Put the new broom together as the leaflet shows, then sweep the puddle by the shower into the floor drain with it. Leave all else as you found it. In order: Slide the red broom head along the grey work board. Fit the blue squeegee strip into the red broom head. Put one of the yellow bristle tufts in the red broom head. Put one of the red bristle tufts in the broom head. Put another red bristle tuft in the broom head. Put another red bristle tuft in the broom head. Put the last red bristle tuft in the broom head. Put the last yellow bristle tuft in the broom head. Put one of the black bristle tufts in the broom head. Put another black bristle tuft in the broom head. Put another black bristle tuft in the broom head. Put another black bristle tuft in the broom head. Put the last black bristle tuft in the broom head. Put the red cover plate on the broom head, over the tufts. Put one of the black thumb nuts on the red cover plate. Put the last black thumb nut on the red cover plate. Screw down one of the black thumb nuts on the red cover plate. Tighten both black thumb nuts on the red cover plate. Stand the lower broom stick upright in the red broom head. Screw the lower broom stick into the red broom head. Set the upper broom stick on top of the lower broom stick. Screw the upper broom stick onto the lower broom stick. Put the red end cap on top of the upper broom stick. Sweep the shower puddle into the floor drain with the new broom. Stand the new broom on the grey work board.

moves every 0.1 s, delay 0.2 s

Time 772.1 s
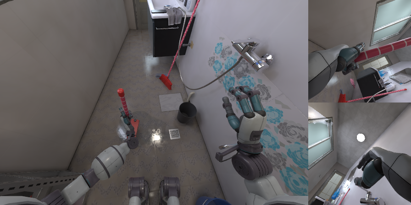C558 R573581304487500599495400500037t522530653i529586654m506587654e605617141 L460675344547474584587502451000t584382598i531456579m508453568e397644209 E500558

L500501497e575518444
Le546508472
L498500500498499502500e522503488
Le514501492
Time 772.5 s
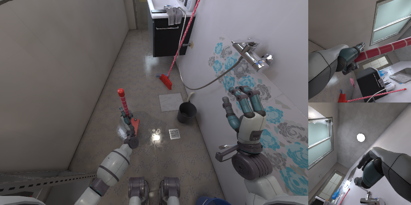C558 R572581304487500599495400500037t522530653i529586654m506587654e605617142 L460674345548473584587503451000t584382598i531456579m508453568e419651192 E500558

hold
hold
L501499500
hold
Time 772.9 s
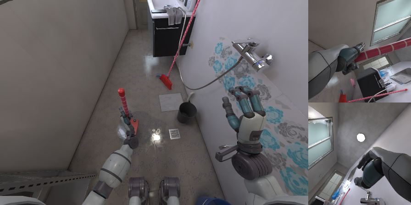C558 R572581304487500599495400500037t522530653i529586654m506587654e605617141 L460675344547474584588502452000t584382598i531456579m508453568e422651190 E500558

hold
hold
hold
hold
